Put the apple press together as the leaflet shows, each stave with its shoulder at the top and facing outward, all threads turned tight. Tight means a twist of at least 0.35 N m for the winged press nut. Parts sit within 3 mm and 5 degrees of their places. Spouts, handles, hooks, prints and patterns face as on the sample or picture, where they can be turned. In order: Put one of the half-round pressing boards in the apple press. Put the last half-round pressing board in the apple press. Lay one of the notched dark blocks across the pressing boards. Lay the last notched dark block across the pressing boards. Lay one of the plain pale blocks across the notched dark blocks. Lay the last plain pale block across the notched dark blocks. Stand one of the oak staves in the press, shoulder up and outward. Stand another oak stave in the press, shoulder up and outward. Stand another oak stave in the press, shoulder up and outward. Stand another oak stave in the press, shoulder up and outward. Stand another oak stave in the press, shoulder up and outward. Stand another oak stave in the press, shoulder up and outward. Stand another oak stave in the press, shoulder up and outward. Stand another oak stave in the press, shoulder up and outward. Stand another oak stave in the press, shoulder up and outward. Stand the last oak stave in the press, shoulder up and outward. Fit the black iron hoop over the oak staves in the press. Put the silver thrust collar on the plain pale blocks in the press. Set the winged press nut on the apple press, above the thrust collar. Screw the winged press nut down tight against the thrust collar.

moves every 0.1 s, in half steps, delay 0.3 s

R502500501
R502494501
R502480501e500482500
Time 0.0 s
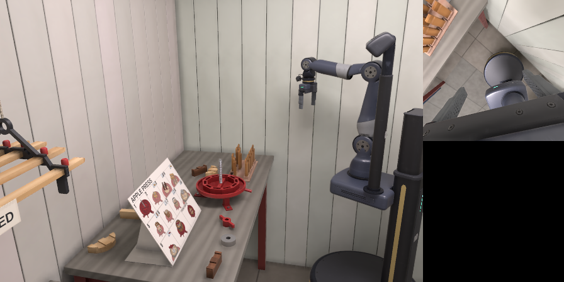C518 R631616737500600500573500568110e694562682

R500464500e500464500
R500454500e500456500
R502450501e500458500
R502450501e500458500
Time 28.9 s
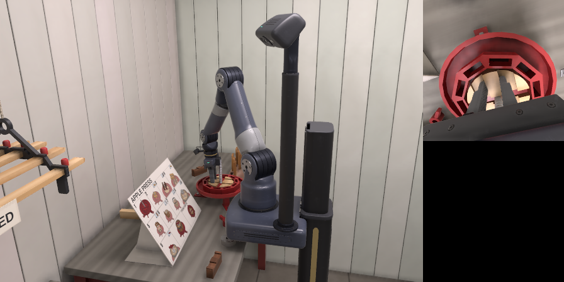C518 R497687653506600497527501596026e517556617

hold
R501502498500500500513
hold
R500502500
hold
R500496500
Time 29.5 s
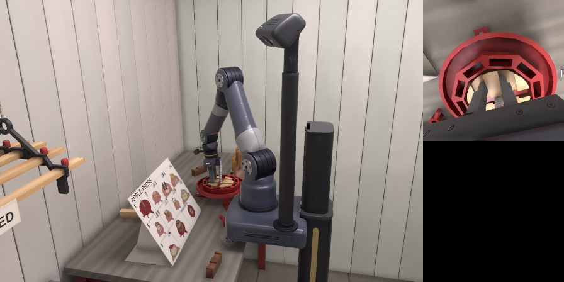C518 R497687652507600498526501596031e517556617

R500488500
R497478508500498500512
R495470519500492500500
R485474546501480498500
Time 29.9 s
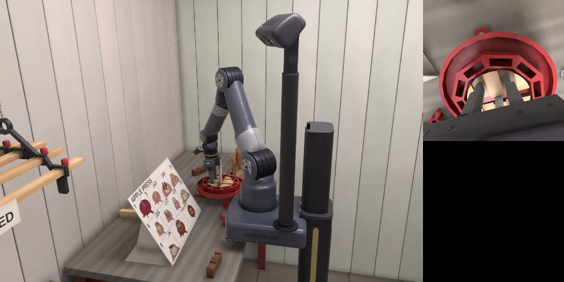C518 R497686652507600498526501596039e517556616

R473488580503466497500
R464504604504458495500
R460512615504452495500
R457514623504448495500
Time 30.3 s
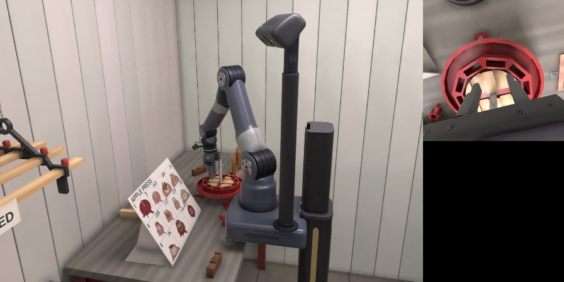C518 R496680658507600498519500598051e518555615

R459514624505448493500
R459516624505448493500
R457516625505448493500
R458516621503450491500
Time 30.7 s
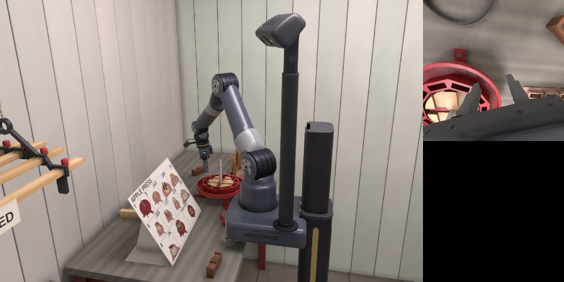C518 R487682682510599504484498599051e512565628

R460518615503452491500
R467528597503460492500
R479538565502474494500
R488540538503484497500
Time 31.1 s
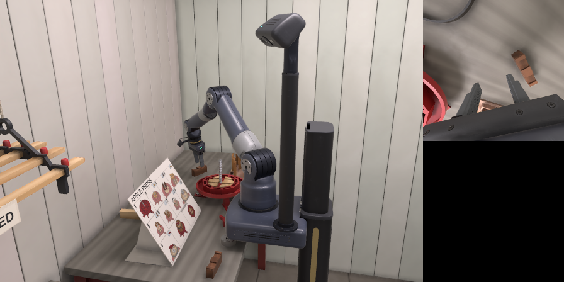C518 R478685709513599510448499585051e505582641

R495530515
R499518502
R498510499
R501508498
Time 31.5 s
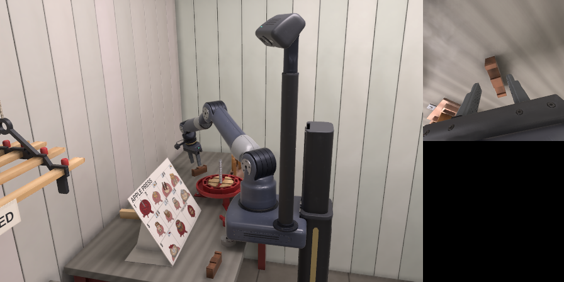C518 R472692724515598514430501572051e501599649

R501504498
hold
hold
R501510498
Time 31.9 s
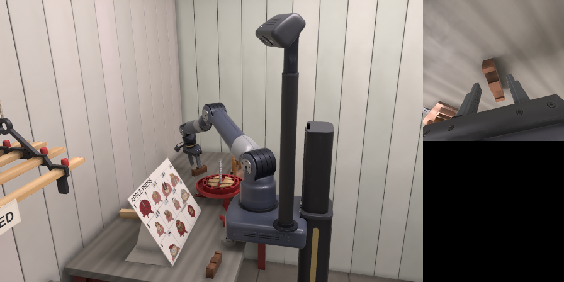C518 R472694725515598515430500571051e501600650

R501520496
R501532496
R501536498
R500532500
R500522500
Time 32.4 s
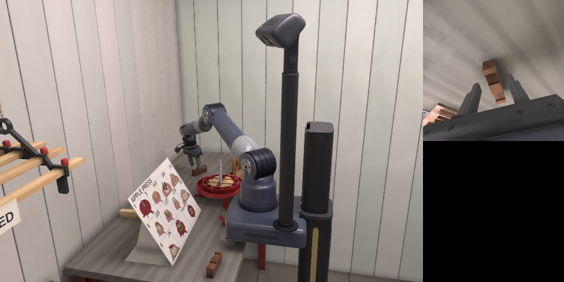C518 R472696724515598515430500571051e501601650

R501512498
hold
hold
R502502501500500500461
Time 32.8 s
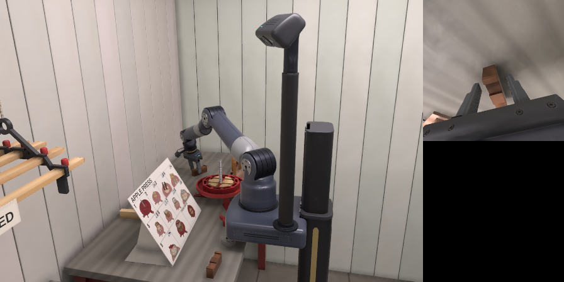C518 R472703724515598515430500571051e500605651

hold
hold
hold
hold
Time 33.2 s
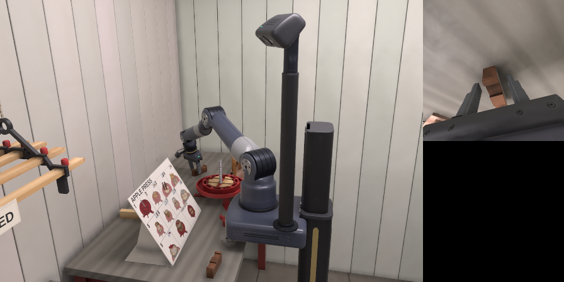C518 R472703724515598515430500571046e500605651

hold
hold
hold
R501492498
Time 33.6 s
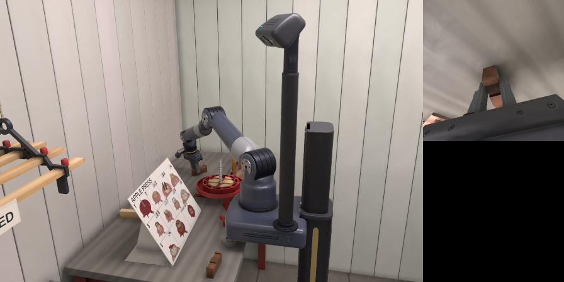C518 R473703724515598515430500571023e500605651

R500482494500502500500
R506462479499508502500
R512442460499516502500
R519426441499524502500
R523418425497530501500
R524412415497534501500
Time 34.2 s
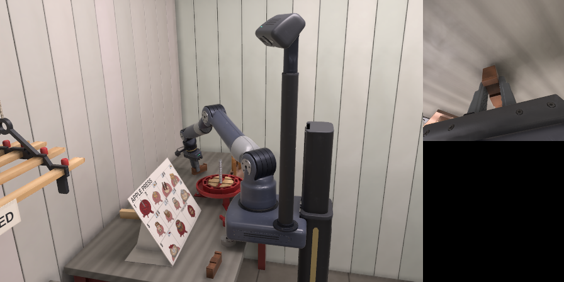C518 R473699722515598514432500573023e501600650

R525412413497536501500
R527414414497536501500
R527414414497536501500
R526414416498536499500
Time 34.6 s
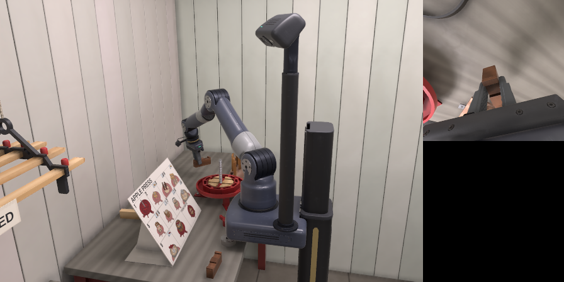C518 R477682708516598510449499586023e505580639

R526412416498534499500
R527414414498536499500
R528422412498536499500
R528444406499534497500
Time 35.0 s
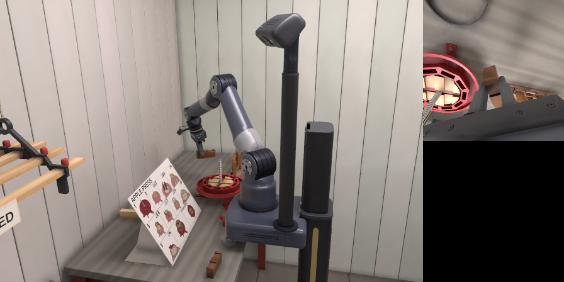C518 R483663690517598505473499596023e512563624

R531468398499534497500
R533494391497534497500
R534514389497532497500
R529536408499526497500
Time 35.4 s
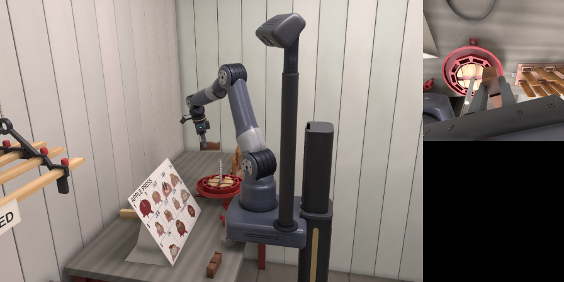C518 R489647670518598501499500600023e521551608

R523554432499520497500
R514578467499512497500
R506594494
R502602507500502500500
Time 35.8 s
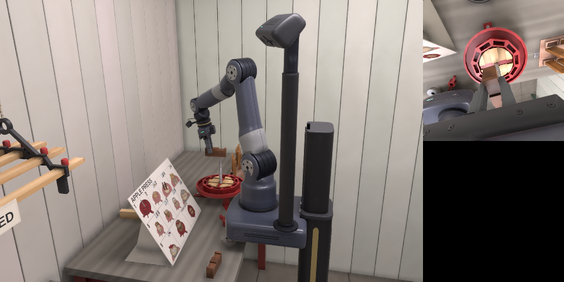C518 R496649648520598496521500598023e528546594

R501592509
R502568507
R502542505
R502522501
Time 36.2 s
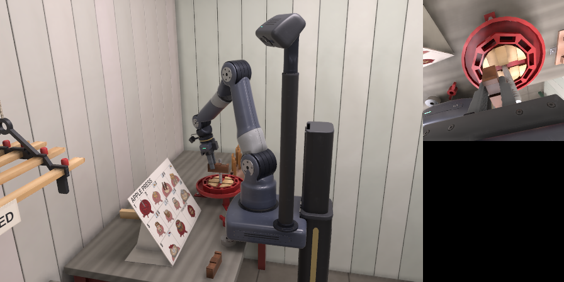C518 R498668644521598494527500596023e522549602

R500510500
hold
hold
hold
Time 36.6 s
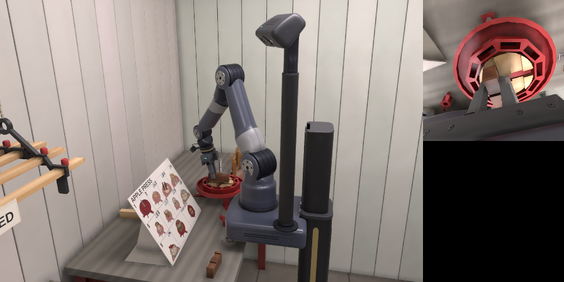C518 R498678645520598494527500596023e517553609

R503504499
R504508499
R504510499
R503512499
R500512500
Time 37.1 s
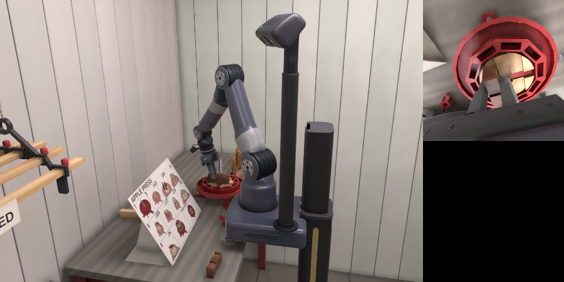C518 R499679645520598494527500596023e517553609

R500510500
R500510500
R500510500
R500508500
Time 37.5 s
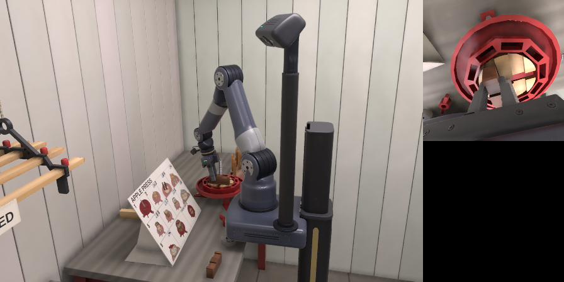C518 R499681645520598494527500596023e516554611

hold
hold
R500502500
hold
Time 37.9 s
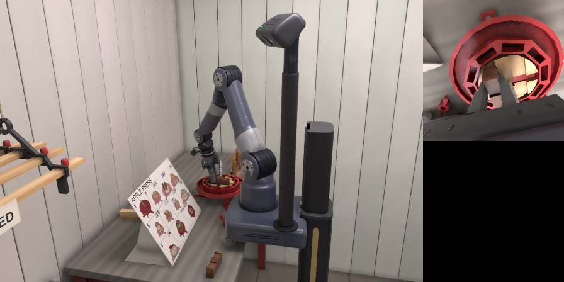C518 R499682645520598494527500596023e515555612

R500502500500500500513
hold
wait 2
R500496500
R500486500
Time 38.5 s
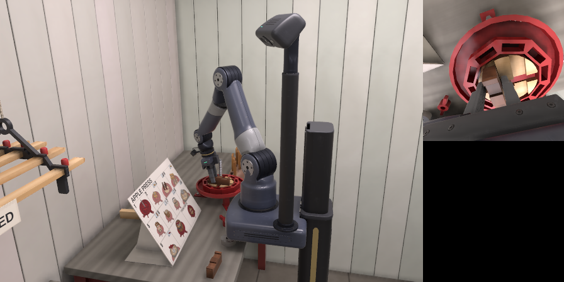C518 R499682645521598494527500596036e515555612

R501474496
R499460491500498500500
R495460473499490502514
R489474443499482504500
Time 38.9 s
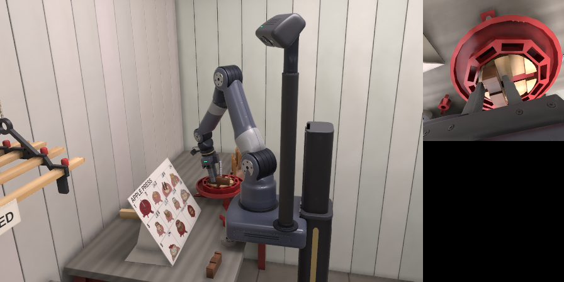C518 R499681645520598494527500596036e516554611

R482494415499474504500
R477510394499466504500
R475518382499462504500
R474522378499460504500
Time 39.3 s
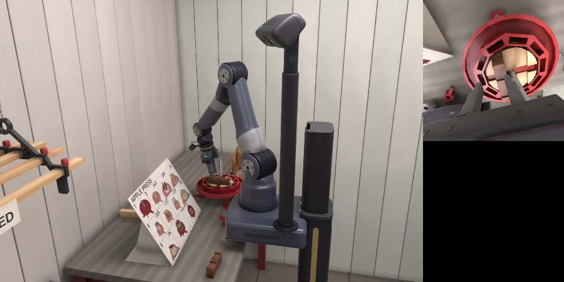C518 R498673639519598496520500598046e520549602

R476522378499460504500
R475520380499462504500
R475520376499462504500
R474520378497462501500
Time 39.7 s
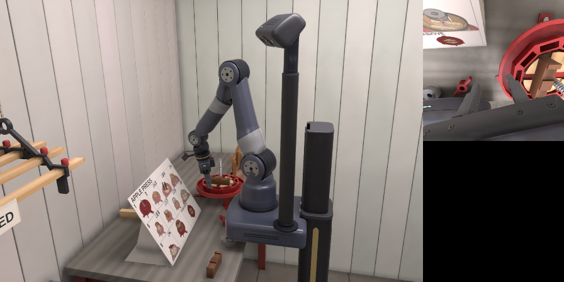C518 R493676614518598501493501600050e520547590

R474522378497462501500
R474522378497460501500
R477520377499460502500
R481520376500462500500
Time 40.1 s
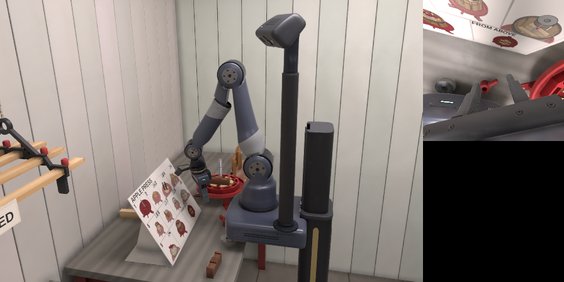C518 R488679589515599506464500593050e517547580

R492522376500462500500
R507520377498462499500
R520520380498464499500
R529520379501464498500
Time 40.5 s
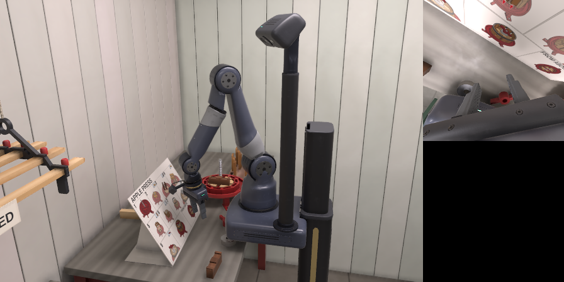C518 R483683563513599511439499579050e510549567

R531520379501464498500
R532520378501464496500
R532522390501468496500
R527526403501472498500
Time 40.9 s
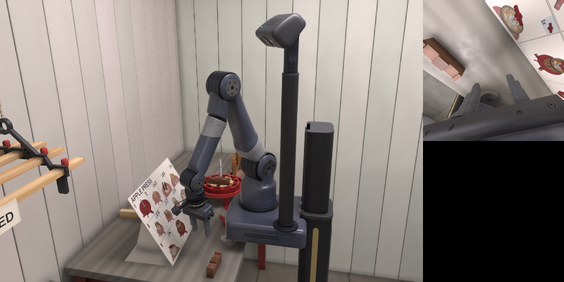C518 R487687537510598515419499559050e509553550

R519524430501480498500
R510520461501488498500
R504514484
hold
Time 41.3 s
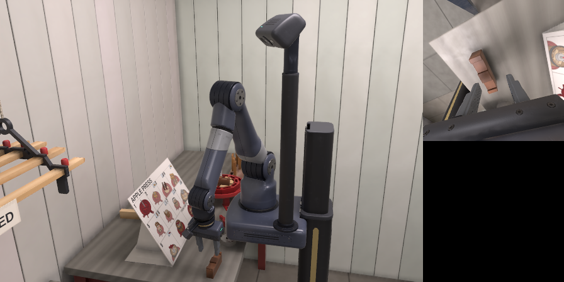C518 R493691513507598519407499538050e512559534

R500506500
hold
hold
hold
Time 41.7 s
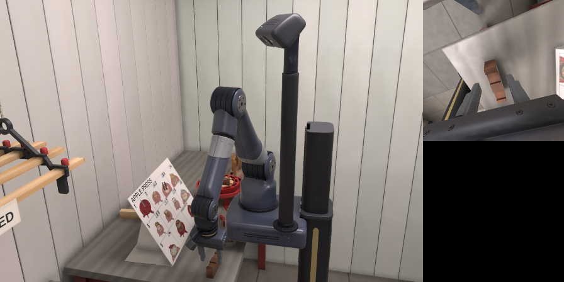C518 R495694508507598520405500533050e512562529

hold
R501510504
R501518504
R501528504
R501534503
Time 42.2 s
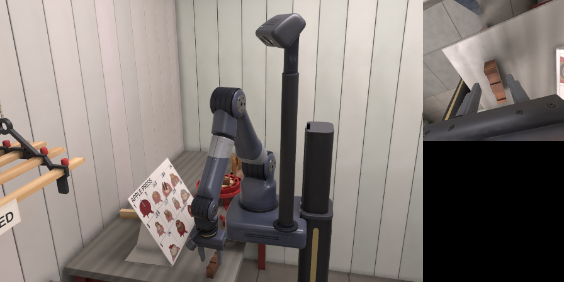C518 R495695508507598520406500533050e512562529

R499532502
R499524502
hold
hold
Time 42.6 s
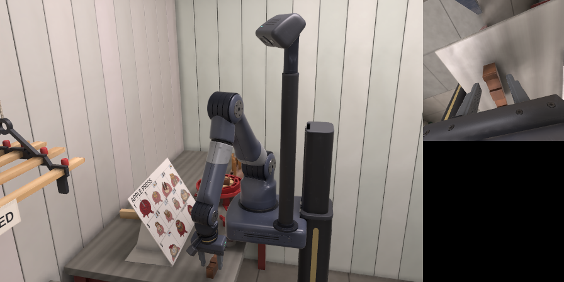C518 R495701509507598520406500533050e509566526

R502502501
R502502501500500500461
hold
hold
hold
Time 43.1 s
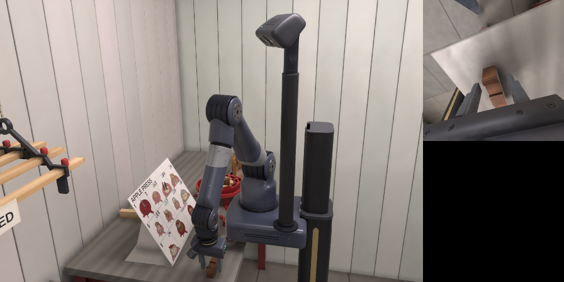C518 R495703509507598520406500533050e508567524

hold
hold
hold
hold
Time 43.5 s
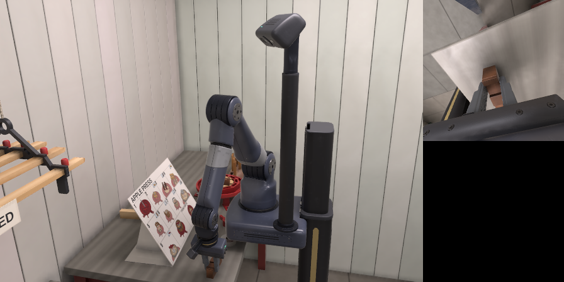C518 R495703509507598520406500533024e508567524

R499484502
R499460502
R500426500
R501400503
R500388511500502500500
R499398525500508500500
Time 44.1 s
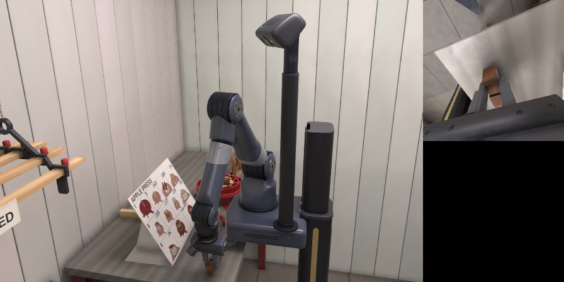C518 R494699509507598520406500533023e510565527

R495416556499516502500
R493440585499524502500
R491458607497530501500
R489468617497534503500
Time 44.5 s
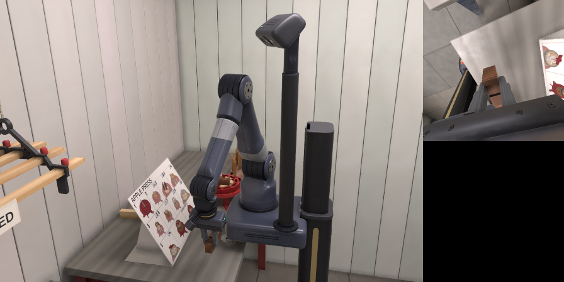C518 R494676511507598519406500535023e519552543

R488472626499538504500
R487472623501538503500
R487472623501536503500
R488472626499536502500
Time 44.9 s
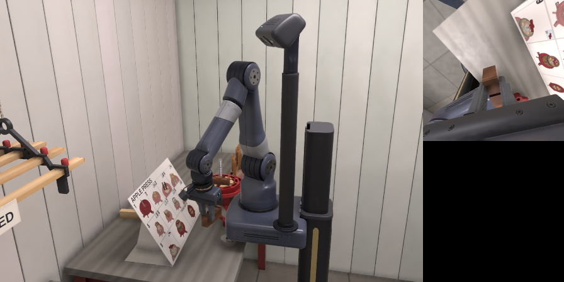C518 R492665532509599514416500554023e528545563

R489472624500536500500
R488472626502536501500
R488470626502536501500
R488470626502536501500
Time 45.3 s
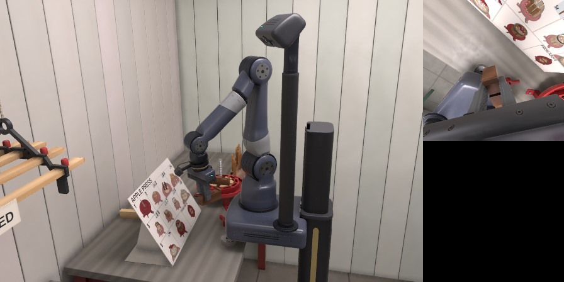C518 R490659558511599510434500575023e540543575

R488470627503538499500
R488472626503536499500
R497478625501534498500
R508486624501534496500
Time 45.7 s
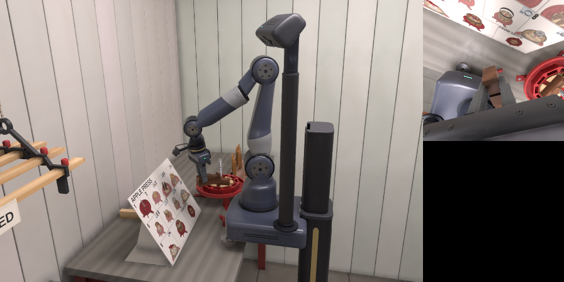C518 R488652585513599506457500590023e547543576

R521494625501534496500
R533502625501532496500
R538506623501530496500
R540506625501530496500
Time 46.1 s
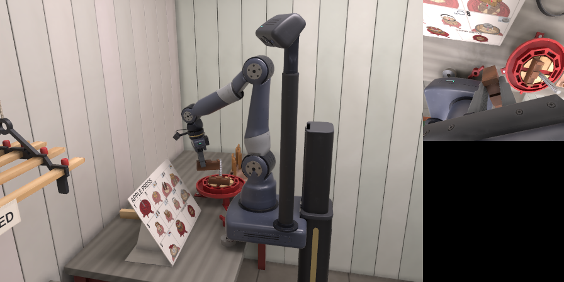C518 R487647611516599502482501598023e541543577

R540506623501530496500
R542510619502530494500
R533526602502526494500
R524544579501520496500
